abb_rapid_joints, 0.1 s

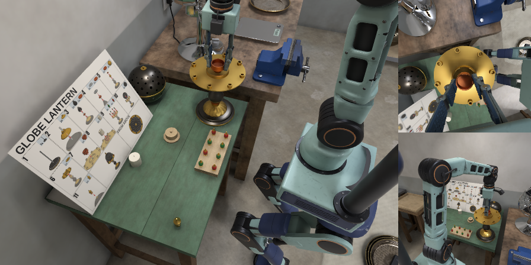R joints -9 5 -22 105 2 71 65, 426 -85 242, 0 0 -100, -98 -19 0, 45. Torso joints 255. Camera 136 575 799, 29 -54 -79, -88 -48 0
MoveAbsJ [-8.9,5.0,-22.4,104.5,1.9,70.9,65.3], vmax, fine, tool0;
g_MoveTo 44.6;
Set_torso [254.5];

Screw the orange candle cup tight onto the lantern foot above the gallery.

MoveAbsJ [-9.8,4.8,-23.5,104.8,2.3,70.5,90.3], vmax, fine, tool0;
g_MoveTo 39.1;
